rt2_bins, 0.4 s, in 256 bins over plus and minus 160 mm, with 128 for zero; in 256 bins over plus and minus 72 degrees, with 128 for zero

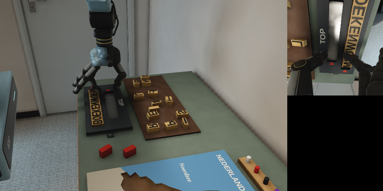R 478 368 65, -1 -1 -100, -99 11 1, 43, tips 0 -34 176, 30 123 158, 0 33 178, -30 123 158. Camera 285 -516 536, 32 81 -50, 93 -37 1

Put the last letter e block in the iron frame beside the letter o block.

0 170 64 128 129 129 133 183 128 128 128 128 128 128 128 128 128 128 128 128
